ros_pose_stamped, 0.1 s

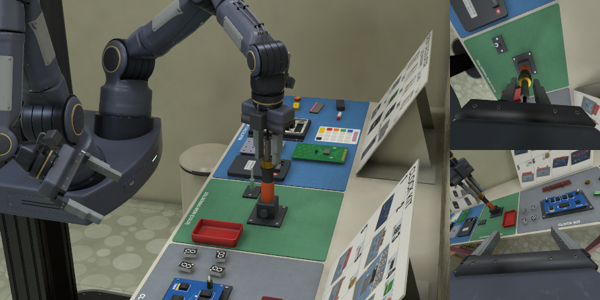R 251 -353 959, 82 22 -53, 9 -96 -27, 110. L 514 -88 956, 0 0 -100, 93 -37 0, 35. Base. Camera 881 -1523 1675, -28 86 -43, 95 30 -2
right_pose: {position: {x: 0.2505, y: -0.3533, z: 0.9592}, orientation: {x: -0.874, y: 0.023, z: -0.464, w: 0.141}}
right_gripper: {position: 0.1100}
left_pose: {position: {x: 0.5143, y: -0.0884, z: 0.9555}, orientation: {x: -0.828, y: -0.561, z: -0.001, w: 0.002}}
left_gripper: {position: 0.0350}
base: {forward: 0.0000, left: 0.0000, turn_left: 0.000}

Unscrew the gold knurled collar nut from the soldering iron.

right_pose: {position: {x: 0.2506, y: -0.3533, z: 0.9592}, orientation: {x: -0.874, y: 0.023, z: -0.464, w: 0.140}}
left_pose: {position: {x: 0.5139, y: -0.0885, z: 0.9538}, orientation: {x: -0.943, y: -0.334, z: -0.001, w: -0.001}}
base: {forward: 0.0002, left: -0.0002, turn_left: 0.000}
